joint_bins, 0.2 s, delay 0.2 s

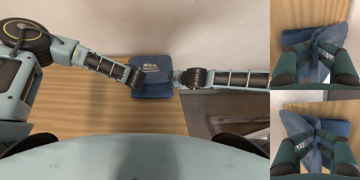R joints 99 66 -124 133 -141 60 84, 450 -224 143, 54 1 -84, -84 -1 -54, 3, tips 18 -11 128, 19 8 128, -19 10 129, -19 -8 129. L joints 96 13 -117 113 52 -74 -68, 445 -2 141, 53 0 -85, 85 1 53, 0, tips 18 8 128, 19 -8 128, -19 -9 129, -19 9 129. Torso joints 756. Base. Head 0 62. Camera 118 -1 637, 47 0 -88, 0 -100 0

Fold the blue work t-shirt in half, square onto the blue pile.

114 132 135 129 122 129 127 0 128 128 128 128 128 128 128 128 128 128 128 128 124 126 125 130 123 127 134 0 128 128 128 128 128 128 128 128 128 128 128 128 127 128 128 128 128 128
